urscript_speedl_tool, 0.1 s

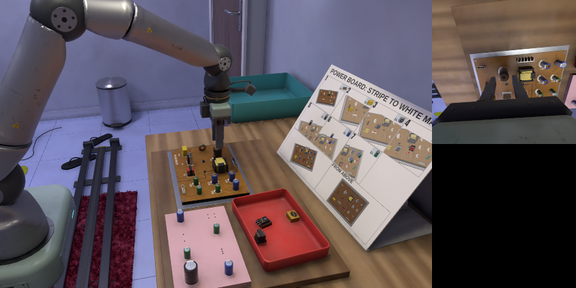R -2 468 850, -1 100 0, 21 0 -98, 35. Base. Camera 561, -1 49 87, 100 1 0

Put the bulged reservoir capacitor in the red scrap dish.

speedl(in_tool([0.000, -0.001, 0.060, 0.00, 0.00, 0.00]), a=5)
rq_move(173)
set_base([0.000, 0.000, 0.00])
